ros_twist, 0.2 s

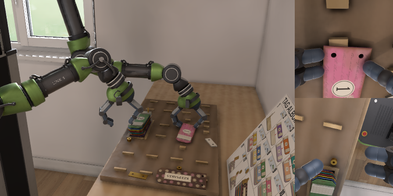R 367 29 126, 0 0 -100, -95 -33 0, 50, tips 0 -34 131, 12 33 133, -12 33 132. L 583 250 28, 3 -1 -100, 100 -9 3, 46, tips 0 32 132, 12 -31 133, -12 -31 132. Base. Camera 638 -836 583, -19 91 -37, 98 21 1

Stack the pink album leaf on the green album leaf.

right_twist: {linear: {x: 0.000, y: 0.000, z: 0.000}, angular: {x: 0.00, y: 0.00, z: 0.00}}
right_gripper: {position: 0.050}
right_thumb: {thumb_x: 0.000, thumb_y: 0.000, thumb_z: 0.000}
right_index: {index_x: 0.000, index_y: 0.000, index_z: 0.000}
right_middle: {middle_x: 0.000, middle_y: 0.000, middle_z: 0.000}
left_twist: {linear: {x: 0.001, y: -0.001, z: 0.012}, angular: {x: 0.00, y: 0.00, z: 0.00}}
left_gripper: {position: 0.048}
left_thumb: {thumb_x: 0.000, thumb_y: 0.028, thumb_z: 0.016}
left_index: {index_x: 0.000, index_y: -0.023, index_z: 0.013}
left_middle: {middle_x: 0.000, middle_y: -0.024, middle_z: 0.012}
cmd_vel: {linear: {x: 0.000, y: 0.000}, angular: {z: 0.00}}
